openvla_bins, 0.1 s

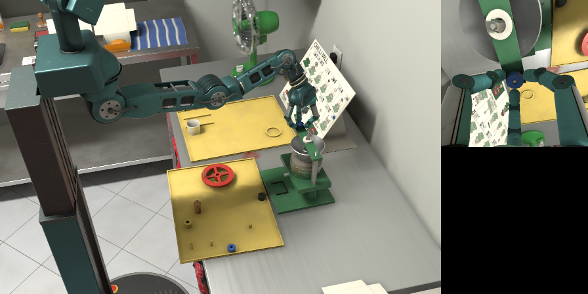R 276 -85 1824, 4 76 65, -87 -30 40, 31, tips 0 -24 152, 21 12 152, -21 12 152. Base. Camera 1356, -4 -76 -64

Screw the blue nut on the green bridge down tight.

128 128 128 127 102 107 58 128 128 128 129 129 128 128 128 128 128 128 128
